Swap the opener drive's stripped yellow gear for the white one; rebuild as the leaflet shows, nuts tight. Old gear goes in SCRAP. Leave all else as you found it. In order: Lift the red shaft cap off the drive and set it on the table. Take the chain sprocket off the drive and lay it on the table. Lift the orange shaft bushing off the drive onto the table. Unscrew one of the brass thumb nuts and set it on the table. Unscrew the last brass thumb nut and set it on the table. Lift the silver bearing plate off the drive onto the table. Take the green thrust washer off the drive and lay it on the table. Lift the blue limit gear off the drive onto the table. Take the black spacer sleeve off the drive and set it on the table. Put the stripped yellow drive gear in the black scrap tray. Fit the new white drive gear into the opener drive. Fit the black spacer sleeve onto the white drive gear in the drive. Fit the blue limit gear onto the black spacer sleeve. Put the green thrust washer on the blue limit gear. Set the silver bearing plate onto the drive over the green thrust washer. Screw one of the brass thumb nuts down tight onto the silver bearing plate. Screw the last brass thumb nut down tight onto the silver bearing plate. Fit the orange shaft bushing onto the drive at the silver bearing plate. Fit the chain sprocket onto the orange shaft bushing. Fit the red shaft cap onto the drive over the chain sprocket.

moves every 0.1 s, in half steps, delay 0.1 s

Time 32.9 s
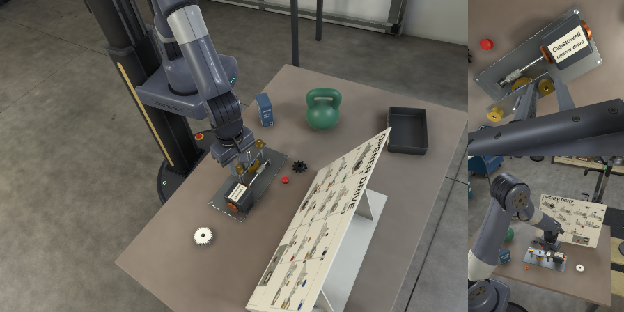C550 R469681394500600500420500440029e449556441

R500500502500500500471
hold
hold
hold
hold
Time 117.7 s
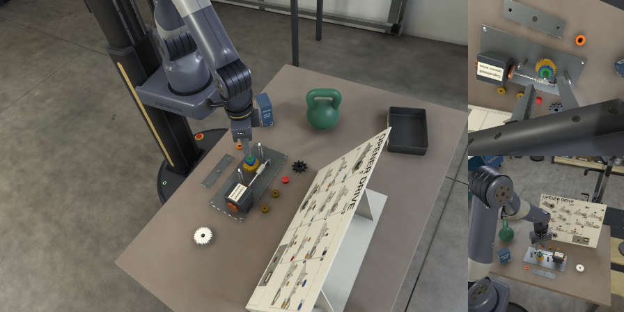C550 R477670404500600500505500600036e449549454

R500500500500538500500
R500510500500536500500
R500516500500536500500
R500514500500536500500
R500514500500538500500
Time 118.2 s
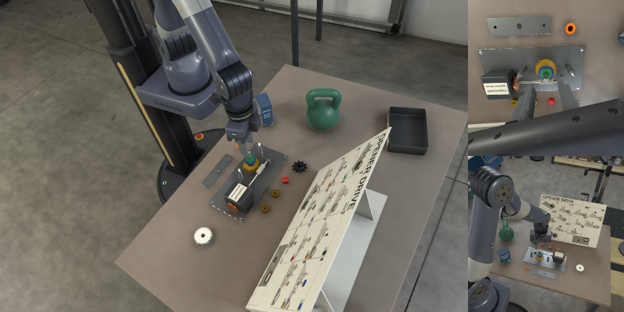C550 R477672404500600500539500592036e450550453

R498516500500536500500
R498528502500520500500
R500540502
R500544500
R500540500
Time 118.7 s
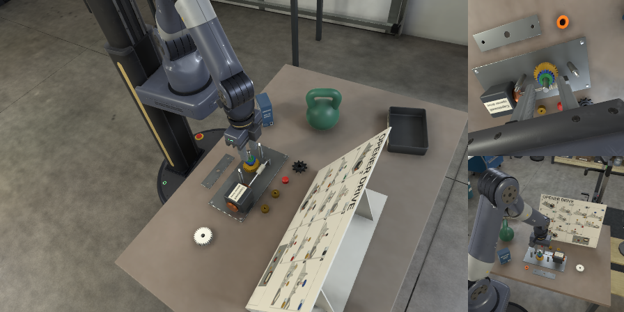C550 R477679404499600500557500582036e452552449

R498526502
R500510502
hold
R500500500
R498500500500500498464
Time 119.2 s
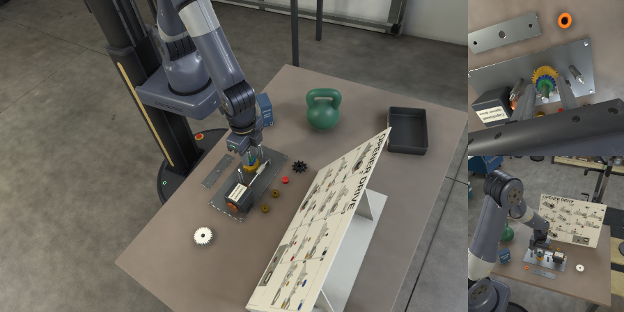C550 R477684404500600500557500582036e454555445

hold
hold
R500498500
hold
hold
hold
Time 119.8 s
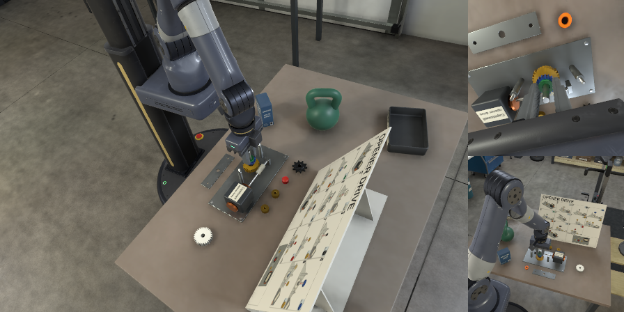C550 R477684404500600500557499582023e454555445

hold
R500478500
R500458500
R500450500
R500454500
R500472502
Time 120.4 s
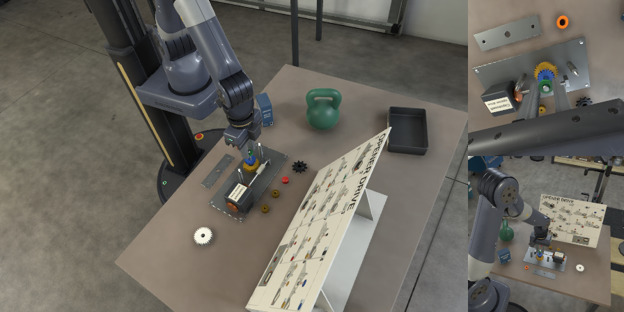C550 R477676404500600501557500582023e452552449

hold
hold
R498500500
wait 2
R481496492500502502500
R458492479
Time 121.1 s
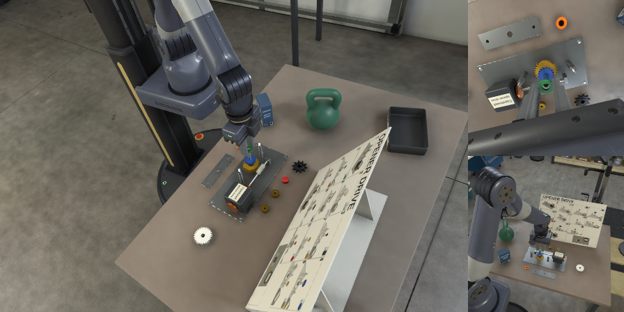C550 R477674404500600500557499582023e450550451

R430496465
R410504457
R403512452
R401520452498502500500
R403532454
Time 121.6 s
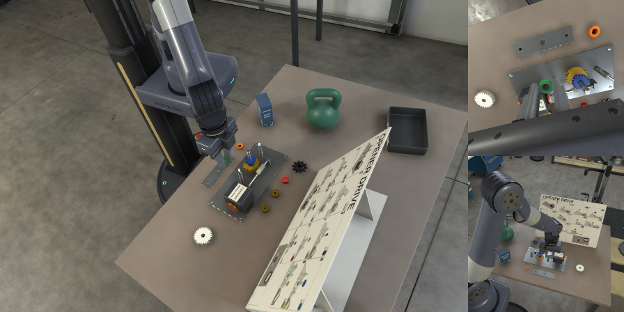C550 R458674395500600501558499582023e442551446

R412546459500502502500
R428566465
R447580473
R469574486
R488556497
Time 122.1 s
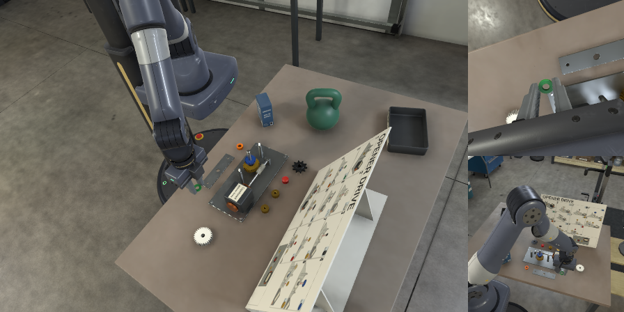C550 R437689385500600501559499581023e434560431

R500532500
R502516500
R502508500
R500506502
hold
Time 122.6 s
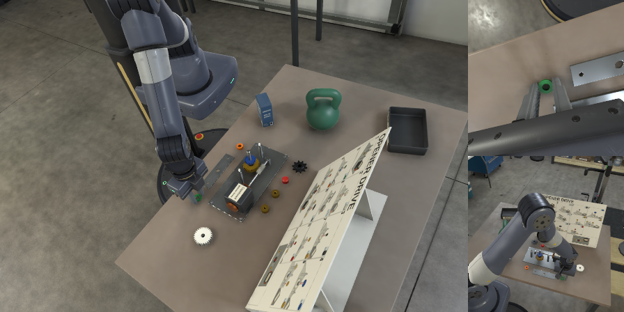C550 R436697384500600500559500581023e433566425

R500504502
hold
hold
R500502502
R500500502500500500511
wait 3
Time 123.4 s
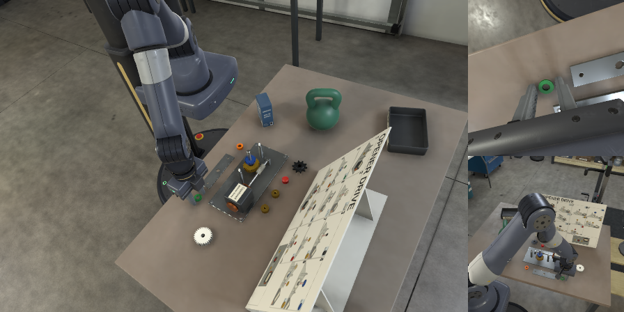C550 R436698384500600500559500581034e433566425

hold
hold
R502474500
R506448503500500500509
R519422510
R536412520
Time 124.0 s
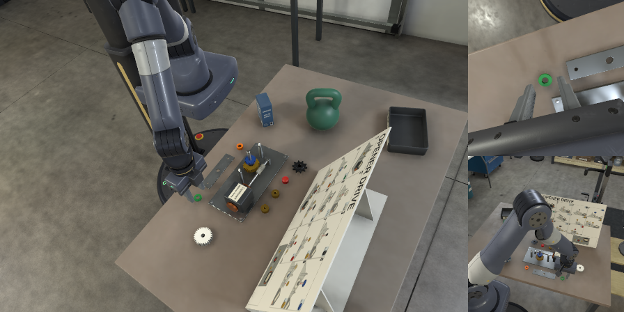C550 R437690384500600500559500581042e433563429

R559418531
R578434540
R589456545
R595470548
R599482548
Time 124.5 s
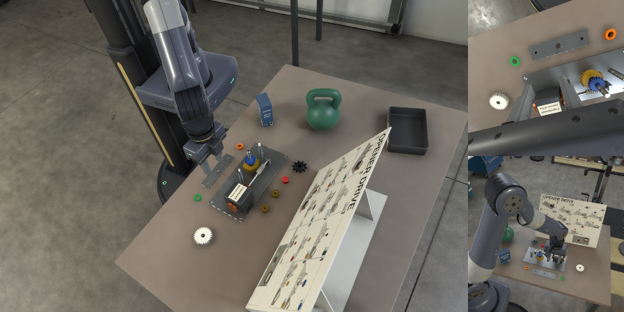C550 R456673394499600500559500581043e440551446

R599490548
R582508540
R561524531
R530546516
R509560505
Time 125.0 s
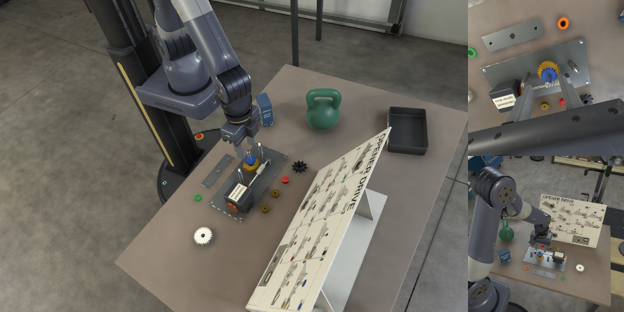C550 R477674404499600500559500581043e450550451

R500556500
R498540500
R498524500
R500510500
R500502500
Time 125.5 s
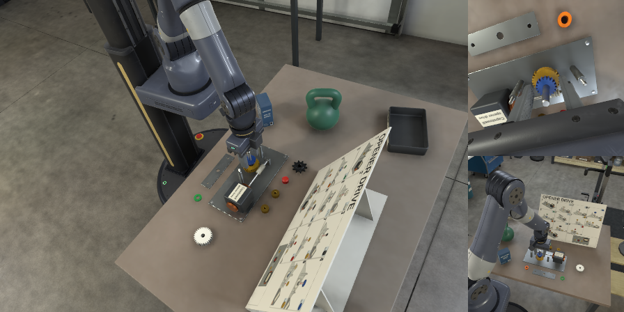C550 R477686404499600500559500581043e455556444

hold
R498500502500500500460
R500498502500500500460
R500498500500500500460
hold
hold
